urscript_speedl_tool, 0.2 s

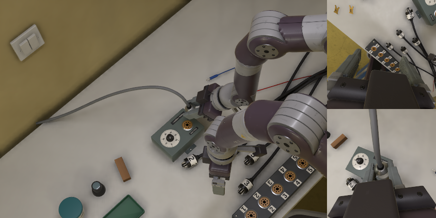R -52 1444 764, -68 72 16, 23 0 97, 30. L 30 1302 507, 0 100 0, 20 0 98, 94. Camera 1558, -8 88 47, 100 9 0

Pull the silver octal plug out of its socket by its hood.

speedl(in_tool([-0.027, 0.064, -0.010, -0.08, -0.65, 0.09]), a=5) # right
rq_move(199) # right
speedl(in_tool([0.000, 0.000, 0.000, 0.00, 0.00, 0.00]), a=5) # left
rq_move(0) # left
